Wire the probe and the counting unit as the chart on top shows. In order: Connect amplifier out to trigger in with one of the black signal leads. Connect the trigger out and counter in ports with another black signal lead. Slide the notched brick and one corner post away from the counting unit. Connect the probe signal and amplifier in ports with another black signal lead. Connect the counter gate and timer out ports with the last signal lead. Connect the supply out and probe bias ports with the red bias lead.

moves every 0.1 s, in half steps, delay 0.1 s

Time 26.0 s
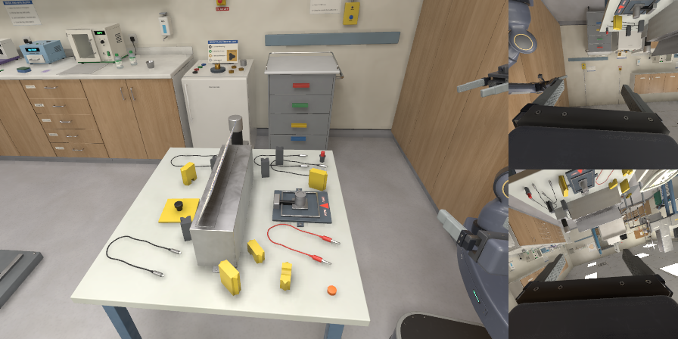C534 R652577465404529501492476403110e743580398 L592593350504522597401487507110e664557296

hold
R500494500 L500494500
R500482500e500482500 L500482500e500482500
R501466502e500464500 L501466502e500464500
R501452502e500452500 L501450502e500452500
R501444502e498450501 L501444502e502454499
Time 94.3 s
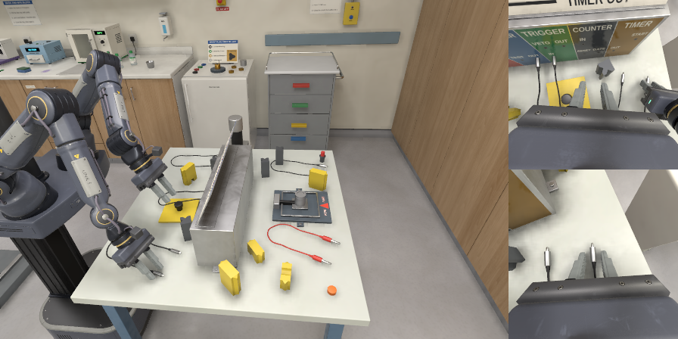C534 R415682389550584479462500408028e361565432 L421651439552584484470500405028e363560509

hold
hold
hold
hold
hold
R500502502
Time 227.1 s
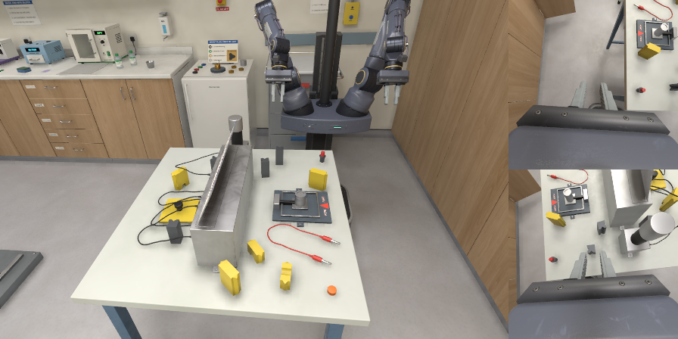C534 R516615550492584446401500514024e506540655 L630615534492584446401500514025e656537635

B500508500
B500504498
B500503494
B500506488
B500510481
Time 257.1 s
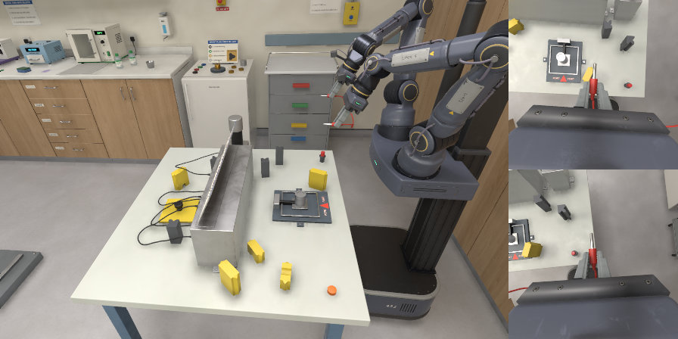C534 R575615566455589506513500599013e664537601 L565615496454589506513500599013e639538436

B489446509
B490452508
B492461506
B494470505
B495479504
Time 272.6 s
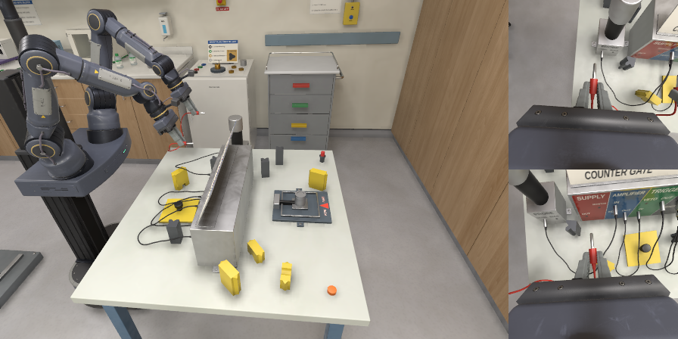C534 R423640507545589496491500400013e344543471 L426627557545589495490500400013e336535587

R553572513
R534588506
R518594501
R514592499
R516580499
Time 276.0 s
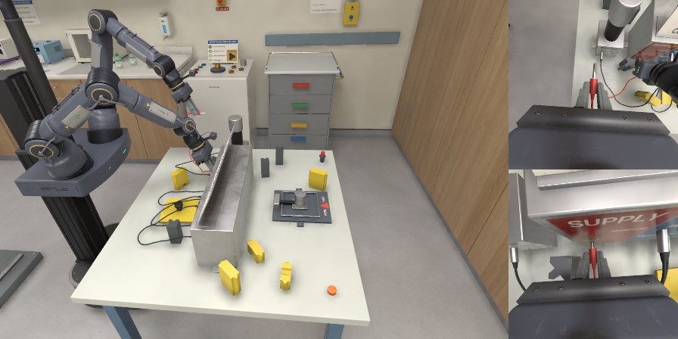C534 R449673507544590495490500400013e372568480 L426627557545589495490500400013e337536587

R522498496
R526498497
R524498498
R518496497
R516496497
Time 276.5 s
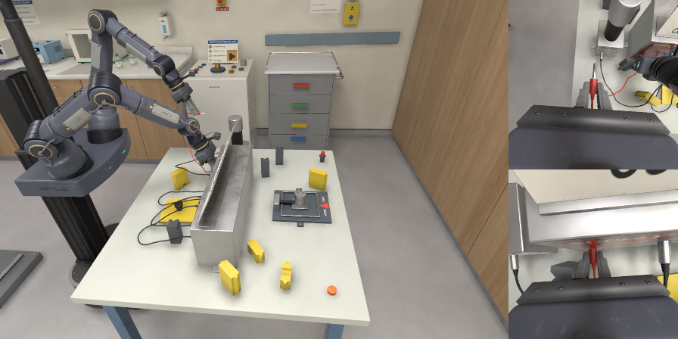C534 R452673507543590495490499400013e374571479 L425627557545589495490500400013e337536587

hold
R516496497501500494500
R510496498
R504496497
R500496498
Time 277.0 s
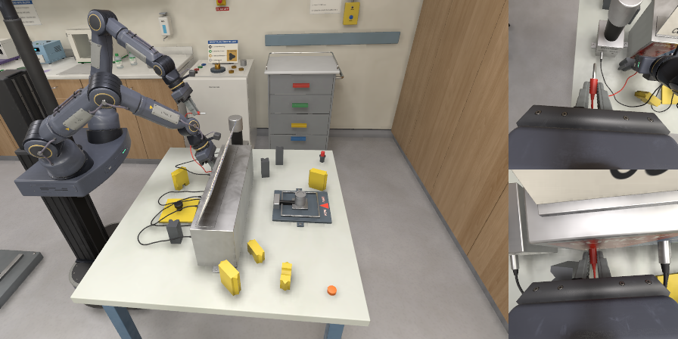C534 R452673507544590496490500400013e374571479 L426627557545589495490500400013e337536587

R496496499
hold
hold
R502496500
R506496499
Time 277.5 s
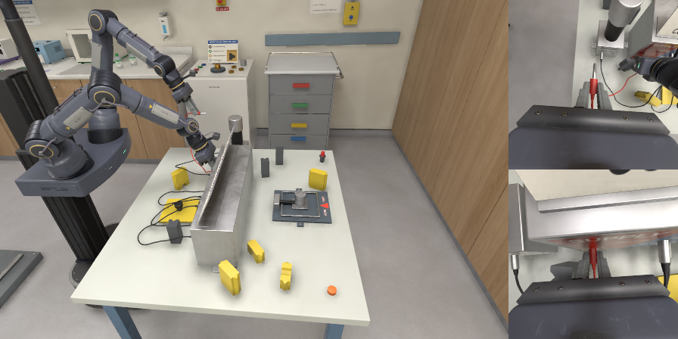C534 R452673507545589496490500400013e373570480 L426627557545589495490500400013e337536587

R504496499
R502496500
hold
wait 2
R500496498500500498510
R500496498500500498508
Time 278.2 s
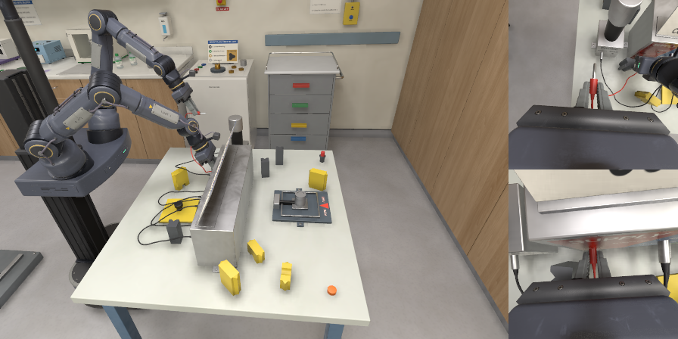C534 R452673507545589496490500400013e373570480 L426627557545589495490500400013e337536587

hold
hold
hold
R498500502
R496500501
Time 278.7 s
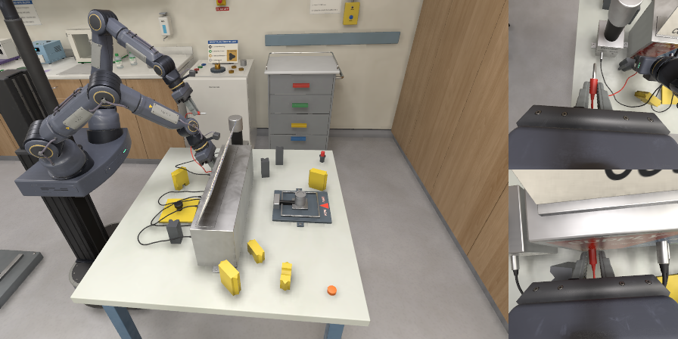C534 R452673507545589496490500400021e373570480 L426627557545589495490500400013e337536587

R492500501
R484500501
R474502503
R470502501
R470500503
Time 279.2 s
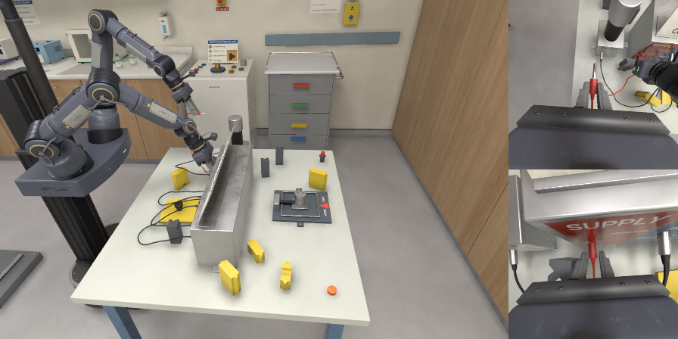C534 R448674507545589496490500400021e371567481 L426627557545589495490500400013e336536587

R474502503
R480502504
R488500500
Re502502491
hold
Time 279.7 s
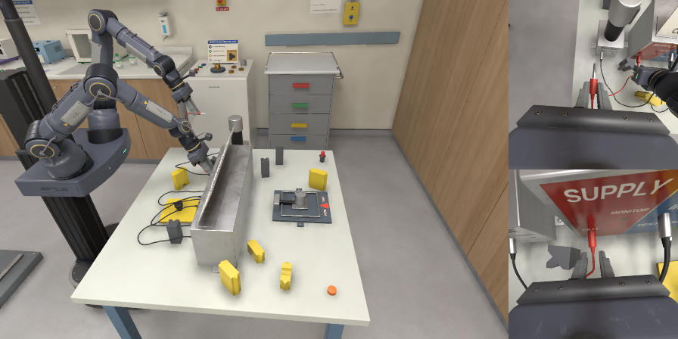C534 R444674508545589496490500400021e370565483 L426627557545589495490500400013e337536587

hold
hold
R498498500500500500479
hold
R498498500
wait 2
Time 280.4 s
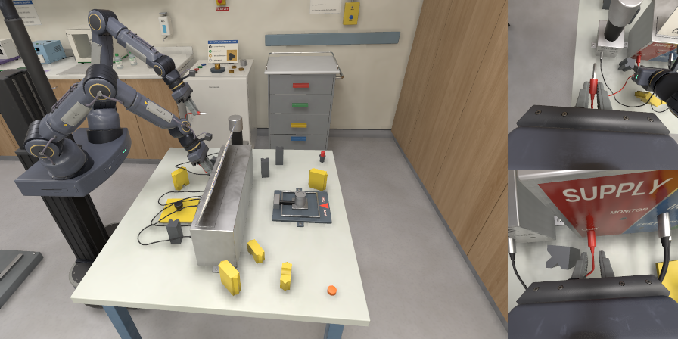C534 R444674508545589495490500400014e370566482 L426627557545589495490500400013e337535587

hold
R502498500
R508496499
R516494497
R520494498
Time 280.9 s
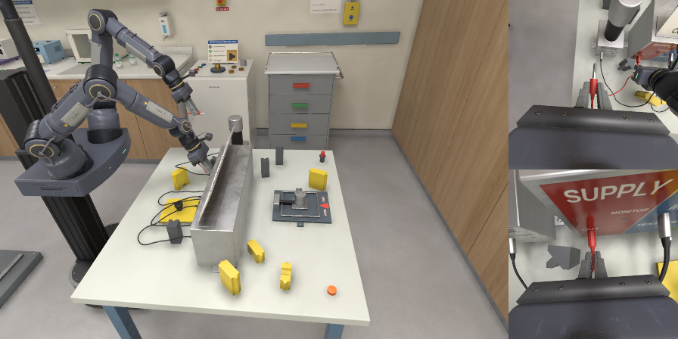C534 R444674508544590495490500400005e371566482 L425627557545589495490500400013e337535587

R526494497
R532496496
R538494495
R542494494
R540492495
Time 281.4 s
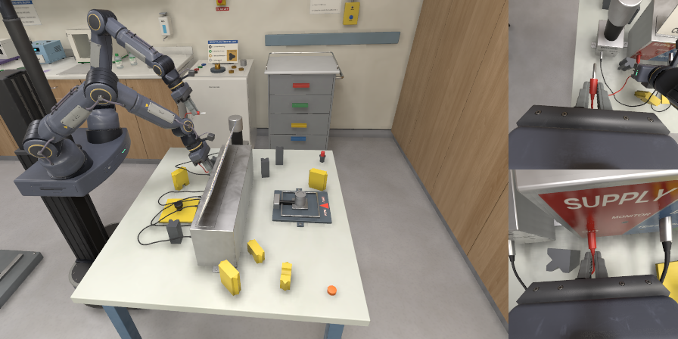C534 R445674508542591495490499400007e372568480 L425627557545589495490500400013e337535587

hold
R526490497
R516492497
R508492499
R502494500
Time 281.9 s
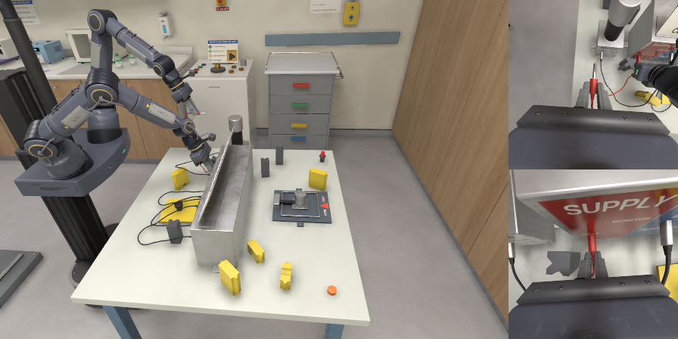C534 R446675508543590495490500400007e372569480 L426627557545589495490500400013e337535587

R500494500
hold
R500494500
hold
hold
hold
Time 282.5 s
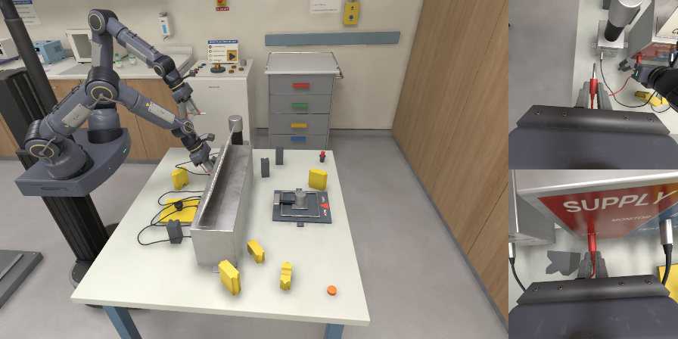C534 R446675508544589496490500400007e372567481 L426627557545589495490500400013e337535587

R498494500500500498521
hold
hold
hold
hold
hold
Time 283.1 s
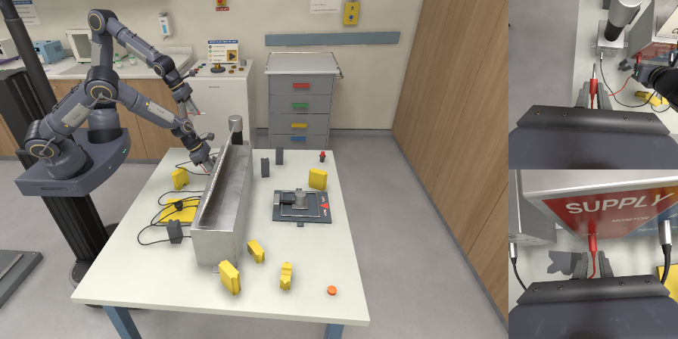C534 R446674508545589496490500400026e371567481 L426627557545589495490500400013e337535587

R498500498
R496494499
R492486499
R486476503
R482464501
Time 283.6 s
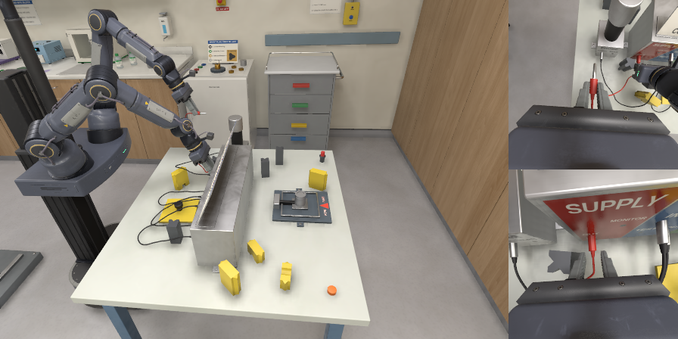C534 R445673508545589495490500400028e370566481 L426627557545589495490500400013e337535587

R478450502
R474438501 L499500496
R467424498 L507508480
R461422489 L515518461
R454428470 L527530438
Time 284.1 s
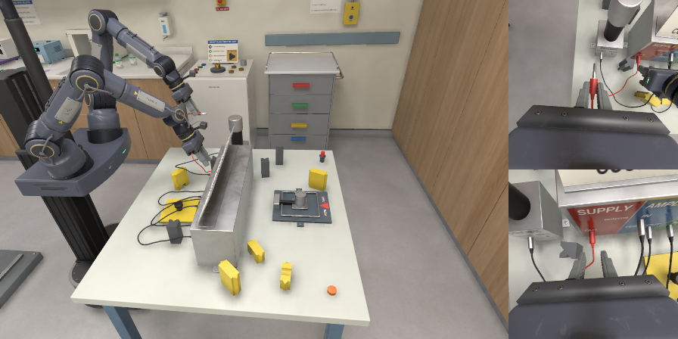C534 R440660508545589495490500400028e363557478 L426628556545589495490499400013e338536586

R447438453 L533540425
R440444440 L533554425
R438446436 L527566436
R438450438 L516580463
R443454443 L505590485
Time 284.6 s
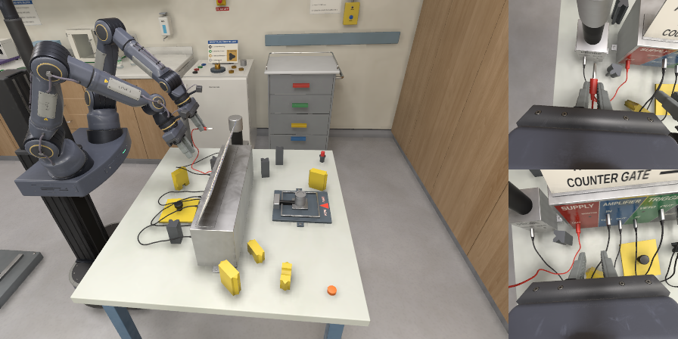C534 R426643496546589496490500400028e345544467 L434640539545589496490500400013e350543570

R455462455 L500600500
R468474469 L500602502
R483488485 L508594501
L516574501
L520552500
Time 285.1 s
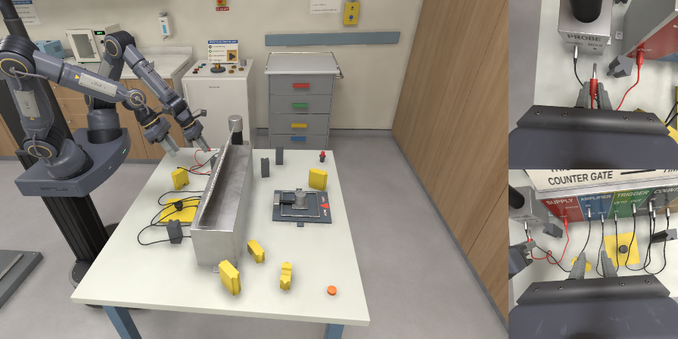C534 R416635486545589496490500400028e331539459 L436665536545589495490500400013e361554559

R498498502 L520534498
L516514499
L512506500
hold
hold
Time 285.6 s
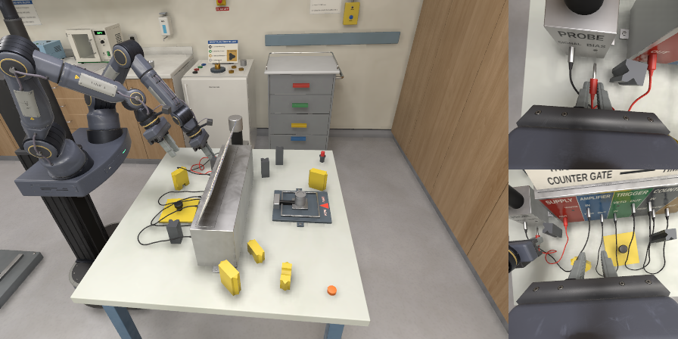C534 R416635486545589496490500400028e331539459 L441673536545589495490500400013e367561556

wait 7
R498498502
hold
hold
hold
L504498501
L512498500
L520498500
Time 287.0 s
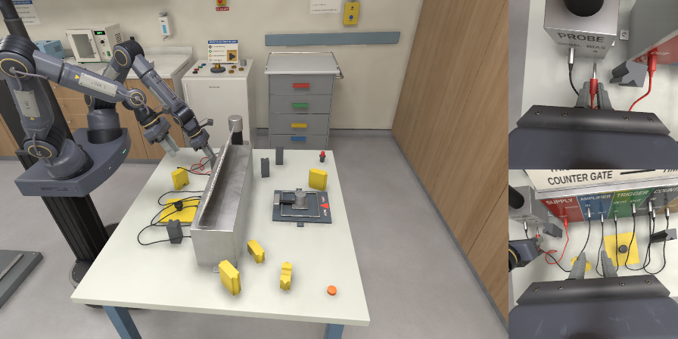C534 R416635486545589496490500400028e331539460 L442673536545589495490500400013e367561557

L524498500
L522498500
L520498498
L518498499
L518498499
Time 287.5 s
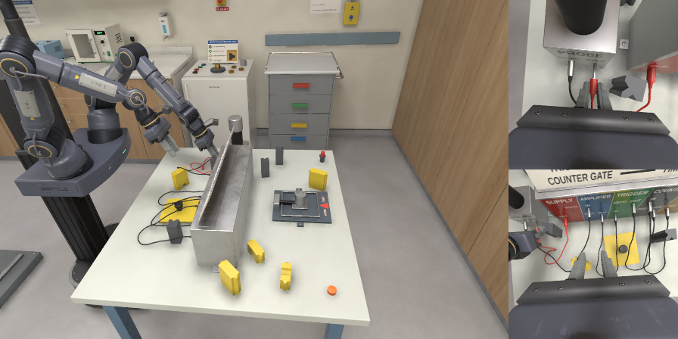C534 R416635486545589496490500400028e331539460 L448673535545589495490500400013e371565558

L514498499
L510498498
L510496498
hold
hold
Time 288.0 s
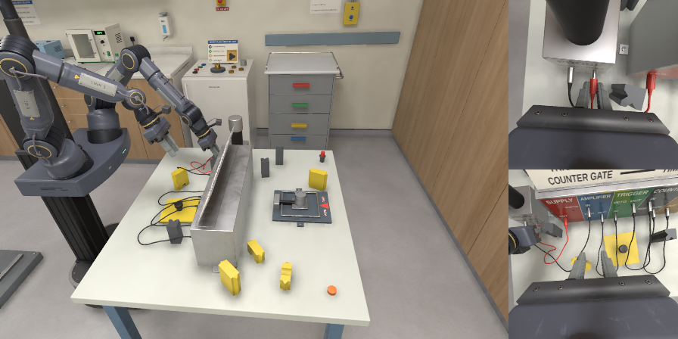C534 R416635486545589495490500400028e331539460 L450673535544590496490500400013e372566559

hold
L510496498
L518496499
L522496498
L524496498
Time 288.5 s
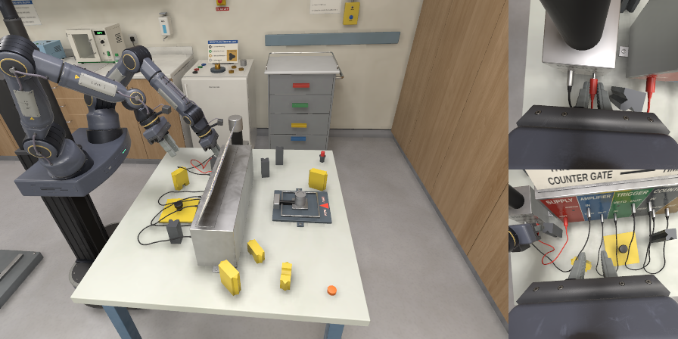C534 R416635486545589495490500400028e331539460 L452673535544590496490500400013e373567559

L528498497
L530498497
L524498498
L520496498
hold
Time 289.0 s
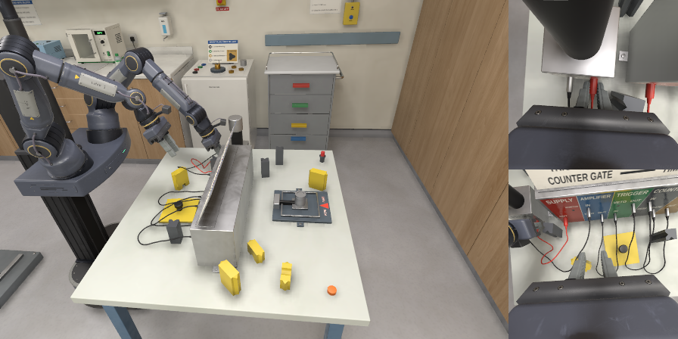C534 R416635486545589495490500400028e331540460 L454673535543590496490500400013e375569560

hold
L510498498
L504498499
L500498500
L498496500
hold
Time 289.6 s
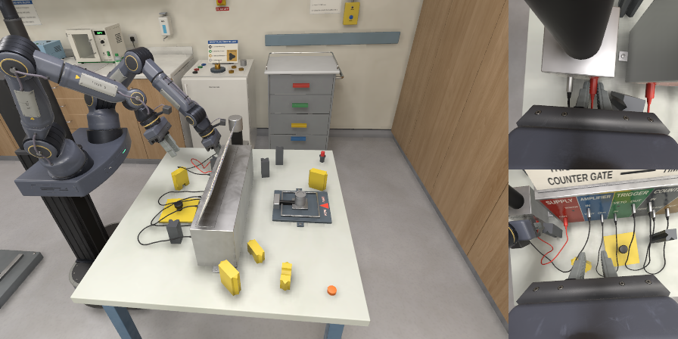C534 R417635486545589495490500400028e332540460 L454673535544590495490500400013e374568560

L498496500
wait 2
L502496500
L506496499
hold
L502496500
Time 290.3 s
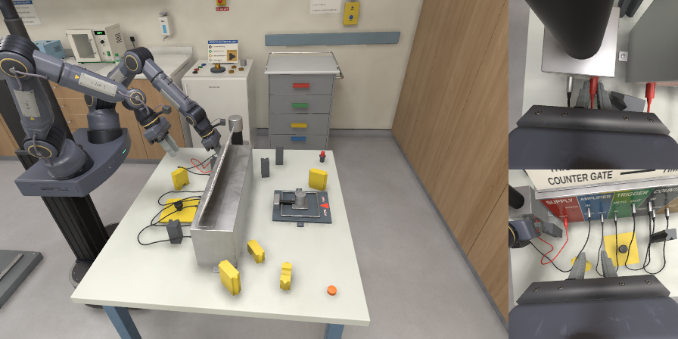C534 R416635486545589495490500400028e331539460 L454673535544590495490500400013e374568560

hold
hold
hold
L502496500500500498515
hold
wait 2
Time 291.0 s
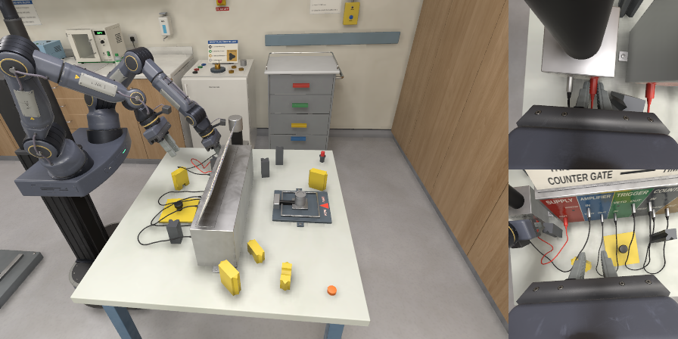C534 R416635486545589495490500400028e331539460 L455673535545589495490500400026e374568560

hold
hold
R492494499 L494496501
R483490495 L492490501
R463480486499500496500 L488478502
R441468478499498494500 L482468503
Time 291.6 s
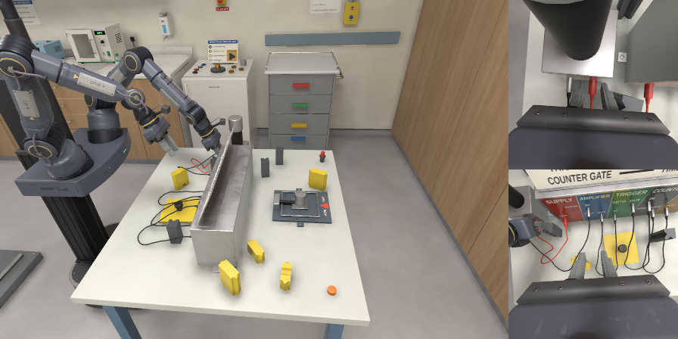C534 R415635485545589495490500400028e330539459 L454672535545589495490500400028e374567560

R424456471499498494500 L476452502
R417452468501498494500 L474438503
R417454468501498494500 L469426510
R421458470499498494500 L459422518
R424458471499498494500 L445424532500500498500
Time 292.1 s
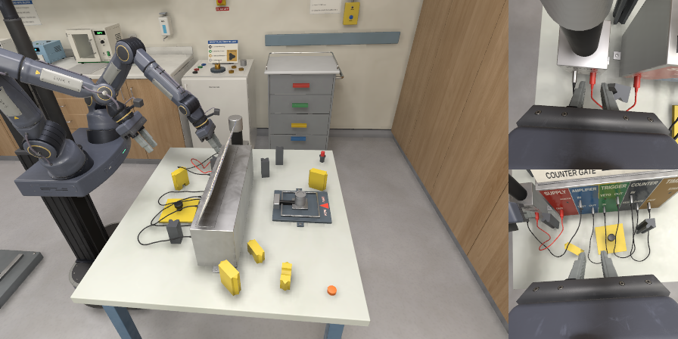C534 R397625478550586496492501400028e304535455 L449659535545589495490500400028e366558563

R426460473499498496500 L432432549499500496500
R435464475499498496500 L424442561499498496500
R452474482 L426452562
R472484489500500498500 L428456562502498498500
R487492496 L428454562501498496500
